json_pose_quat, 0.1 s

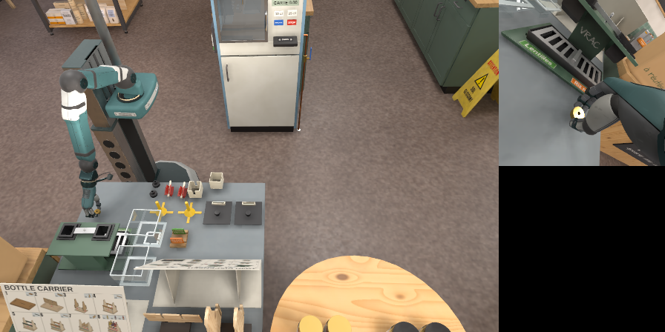R 9 -552 791, -2 0 -100, -9 -100 0, 20, tips 15 29 125, 25 64 126, 7 63 125. Base. Camera 875 -1286 2067, -11 64 -76, 99 12 -5
{"arm": {"position": [0.009, -0.552, 0.791], "rotation": [0.000, 0.999, -0.043, -0.011], "gripper": 0.020, "thumb": [0.015, 0.029, 0.125], "index": [0.025, 0.064, 0.126], "middle": [0.007, 0.063, 0.125]}, "base": [0.000, 0.000, 0.000]}

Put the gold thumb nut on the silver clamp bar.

{"arm": {"position": [0.016, -0.566, 0.833], "rotation": [0.000, 0.999, -0.034, -0.011], "gripper": 0.004, "thumb": [0.016, 0.042, 0.121], "index": [0.023, 0.057, 0.123], "middle": [0.006, 0.057, 0.122]}}
